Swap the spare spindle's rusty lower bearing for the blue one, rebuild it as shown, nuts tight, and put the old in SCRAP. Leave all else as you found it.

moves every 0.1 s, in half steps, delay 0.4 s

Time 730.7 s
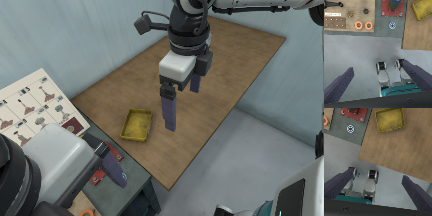C551 R505590321500600500551500586128e577536339 L466578258500600500551500586128e493530190

hold
B501500497
B502500488
B504500476
B506500464
R502500502 L500500504 B508500454
B509499445
B510499438
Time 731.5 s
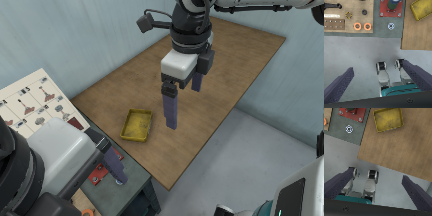C551 R507590323500600500553500585128e579536339 L466578260500600500553500585128e492530192

B511499432
R500500502 B512499428
B513499425
B513500425
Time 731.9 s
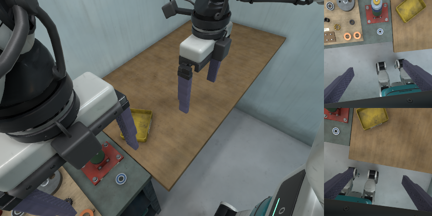C551 R519590334500600500565500576128e591536339 L468578279500600500565500576128e484530205

B512500427
R500500498 B511499431
B510499437
B509499444
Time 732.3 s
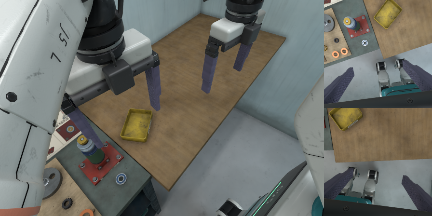C551 R541590349500600500582500557128e614536334 L478578308500600500582500557128e474530236

B508500452
B507500462
B505500473
R498500500 B502500485
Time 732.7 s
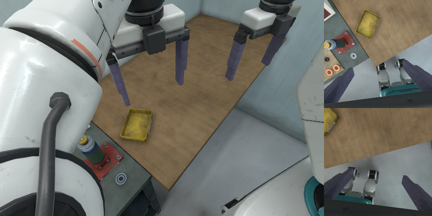C551 R559590356500600500591500541128e626536329 L489578327500600500591500541128e473530253

L498500496
L498500496
R498500498
hold
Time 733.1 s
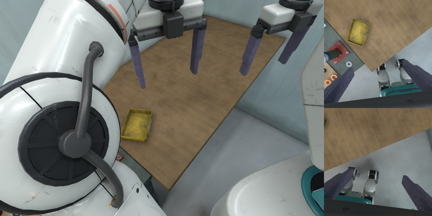C551 R570590358500600500595500531128e635536324 L497578337500600500595500531128e473530267

hold
hold
L483500496500496500500e484506498
L463502492500492500500e463516496
